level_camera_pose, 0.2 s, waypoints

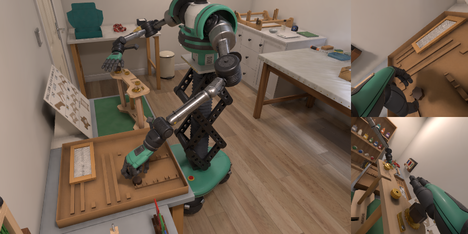R -311 525 1224, -1 89 -46, -3 -46 -89, 30, tips 55 104 74, 27 144 97, 4 154 101, -17 145 98, -40 124 85. L -148 689 677, 0 100 1, 93 0 37, 45, tips 15 -17 124, 23 -77 125, 7 -77 125, -10 -40 66, -21 -39 60. Base. Camera 750, 0 54 84, 100 0 0
R422631556499589454497454411030t500500500i500500500m500500500r500500500l500500500 L463672419500600501593500537045t500500500i500500500m500500500r500500500l500500500 B500500500

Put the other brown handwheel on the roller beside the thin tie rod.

Rr500499500l500501499 L462679418500600501593500538045t499500500i501502500
